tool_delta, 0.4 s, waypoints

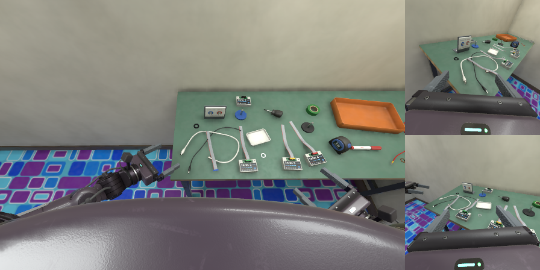R 336 519 128, -49 26 83, 85 -3 52, 110. L -135 602 247, 71 34 61, 68 -11 -73, 110. Base. Camera 1513, 0 87 49, 100 0 0

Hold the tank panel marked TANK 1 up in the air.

R498499494500501500500 L500506497500500500500 B521509490
